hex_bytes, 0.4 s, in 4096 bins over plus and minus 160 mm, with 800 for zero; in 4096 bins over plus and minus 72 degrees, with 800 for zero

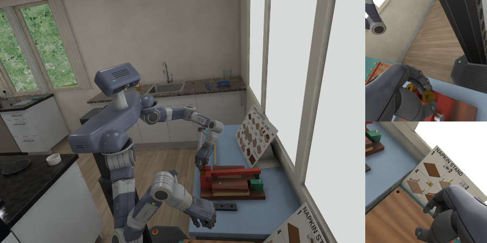R -6 645 493, 0 100 0, 100 0 4, 18, tips 15 24 125, 16 69 125, 7 44 74, -10 40 66, -22 39 59. L 20 748 947, 0 100 1, 75 0 66, 21, tips 18 -30 124, 24 -66 125, 5 -67 125, -9 -40 58, -22 -41 52. Base. Camera 887, -6 43 90, 99 13 0

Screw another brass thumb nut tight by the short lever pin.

8097FD7FC800800800D0D80080080080080080080080080080080080080080080081B8077FC8037FF2C0D0C8008008008008008008018277F9800800800800800800800800800
